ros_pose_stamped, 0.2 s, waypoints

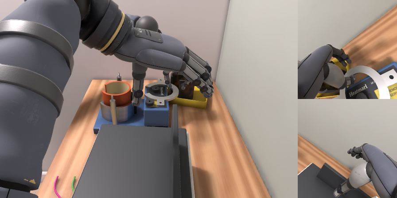R 568 -32 316, 22 14 -97, 97 5 23, 96, tips 15 -12 123, 21 106 124, 4 106 125, -13 107 122, -28 104 102. L 650 325 130, 0 0 -100, -100 9 0, 32, tips 15 -24 124, 23 -71 125, 6 -70 125, -10 -40 65, -21 -39 59. Base. Camera 515 -369 517, 5 84 -54, 100 -5 0
right_pose: {position: {x: 0.5680, y: -0.0317, z: 0.3157}, orientation: {x: 0.677, y: 0.725, z: 0.125, w: 0.033}}
right_gripper: {position: 0.0960}
right_thumb: {thumb_x: 0.0150, thumb_y: -0.0120, thumb_z: 0.1231}
right_index: {index_x: 0.0211, index_y: 0.1056, index_z: 0.1242}
right_middle: {middle_x: 0.0040, middle_y: 0.1063, middle_z: 0.1253}
right_ring: {ring_x: -0.0125, ring_y: 0.1067, ring_z: 0.1216}
right_little: {little_x: -0.0281, little_y: 0.1044, little_z: 0.1022}
left_pose: {position: {x: 0.6501, y: 0.3254, z: 0.1296}, orientation: {x: -0.673, y: 0.740, z: -0.001, w: 0.000}}
left_gripper: {position: 0.0315}
left_thumb: {thumb_x: 0.0152, thumb_y: -0.0240, thumb_z: 0.1242}
left_index: {index_x: 0.0233, index_y: -0.0707, index_z: 0.1253}
left_middle: {middle_x: 0.0060, middle_y: -0.0703, middle_z: 0.1251}
left_ring: {ring_x: -0.0101, ring_y: -0.0398, ring_z: 0.0654}
left_little: {little_x: -0.0212, little_y: -0.0391, little_z: 0.0594}
base: {forward: 0.0000, left: 0.0000, turn_left: 0.000}

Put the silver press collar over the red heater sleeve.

right_pose: {position: {x: 0.5679, y: -0.0310, z: 0.3156}, orientation: {x: 0.677, y: 0.725, z: 0.125, w: 0.031}}
left_pose: {position: {x: 0.6509, y: 0.3247, z: 0.1158}, orientation: {x: -0.667, y: 0.745, z: -0.001, w: 0.001}}
left_gripper: {position: 0.0253}
left_thumb: {thumb_x: 0.0152, thumb_y: -0.0275, thumb_z: 0.1242}
left_index: {index_x: 0.0234, index_y: -0.0666, index_z: 0.1253}
left_middle: {middle_x: 0.0060, middle_y: -0.0663, middle_z: 0.1250}
left_ring: {ring_x: -0.0097, ring_y: -0.0401, ring_z: 0.0649}
left_little: {little_x: -0.0212, little_y: -0.0392, little_z: 0.0590}
base: {forward: 0.0002, left: 0.0000, turn_left: 0.000}
